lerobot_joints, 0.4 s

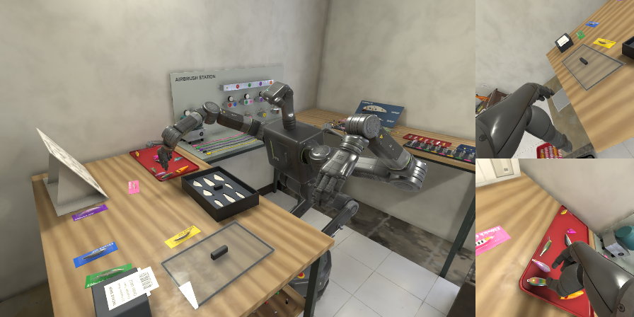R joints 129 22 -122 66 87 -98 118, 656 -277 55, 1 0 -100, 13 -99 0, 11, tips 15 28 124, 15 65 125, 6 44 75, -10 40 66, -22 39 59. L joints 80 106 -21 110 100 -94 22, 351 491 218, 0 0 -100, -98 -17 0, 96, tips 15 12 123, 21 -106 124, 4 -106 125, -13 -107 122, -28 -104 102. Torso joints 128. Base. Camera 911 929 625, -45 -79 -41, -87 49 0
{"right_j1.pos": 129.3, "right_j2.pos": 22.4, "right_j3.pos": -122.1, "right_j4.pos": 66.0, "right_j5.pos": 87.0, "right_j6.pos": -98.1, "right_j7.pos": 117.7, "right_grip.pos": 11, "right_thumb_x.pos": 15.0, "right_thumb_y.pos": 28.4, "right_thumb_z.pos": 124.3, "right_index_x.pos": 15.1, "right_index_y.pos": 64.6, "right_index_z.pos": 125.2, "right_middle_x.pos": 6.5, "right_middle_y.pos": 43.6, "right_middle_z.pos": 74.8, "right_ring_x.pos": -9.8, "right_ring_y.pos": 40.2, "right_ring_z.pos": 66.0, "right_little_x.pos": -21.6, "right_little_y.pos": 38.8, "right_little_z.pos": 59.0, "left_j1.pos": 80.0, "left_j2.pos": 105.5, "left_j3.pos": -21.5, "left_j4.pos": 110.2, "left_j5.pos": 99.7, "left_j6.pos": -94.1, "left_j7.pos": 21.6, "left_grip.pos": 100, "left_thumb_x.pos": 15.1, "left_thumb_y.pos": 12.0, "left_thumb_z.pos": 123.1, "left_index_x.pos": 21.1, "left_index_y.pos": -105.7, "left_index_z.pos": 124.2, "left_middle_x.pos": 4.0, "left_middle_y.pos": -106.2, "left_middle_z.pos": 125.3, "left_ring_x.pos": -12.5, "left_ring_y.pos": -106.9, "left_ring_z.pos": 121.5, "left_little_x.pos": -28.1, "left_little_y.pos": -104.4, "left_little_z.pos": 102.2, "t1.pos": 127.9, "forward.pos": 0.0, "left.pos": 0.0, "turn_left.pos": 0.0}

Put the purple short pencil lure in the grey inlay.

{"right_j1.pos": 125.2, "right_j2.pos": 21.5, "right_j3.pos": -122.4, "right_j4.pos": 60.0, "right_j5.pos": 85.7, "right_j6.pos": -96.0, "right_j7.pos": 115.5, "right_grip.pos": 11, "right_thumb_x.pos": 15.0, "right_thumb_y.pos": 28.2, "right_thumb_z.pos": 124.3, "right_index_x.pos": 14.6, "right_index_y.pos": 64.4, "right_index_z.pos": 125.5, "right_middle_x.pos": 6.4, "right_middle_y.pos": 43.5, "right_middle_z.pos": 74.8, "right_ring_x.pos": -9.9, "right_ring_y.pos": 40.2, "right_ring_z.pos": 65.6, "right_little_x.pos": -21.4, "right_little_y.pos": 38.8, "right_little_z.pos": 59.1, "left_j1.pos": 80.0, "left_j2.pos": 105.5, "left_j3.pos": -21.5, "left_j4.pos": 110.2, "left_j5.pos": 99.8, "left_j6.pos": -94.1, "left_j7.pos": 21.6, "left_grip.pos": 100, "left_thumb_x.pos": 15.1, "left_thumb_y.pos": 12.0, "left_thumb_z.pos": 123.1, "left_index_x.pos": 21.1, "left_index_y.pos": -105.7, "left_index_z.pos": 124.2, "left_middle_x.pos": 4.0, "left_middle_y.pos": -106.2, "left_middle_z.pos": 125.3, "left_ring_x.pos": -12.5, "left_ring_y.pos": -106.9, "left_ring_z.pos": 121.6, "left_little_x.pos": -28.1, "left_little_y.pos": -104.4, "left_little_z.pos": 102.2, "t1.pos": 127.9, "forward.pos": 0.0, "left.pos": 0.1, "turn_left.pos": 0.0}
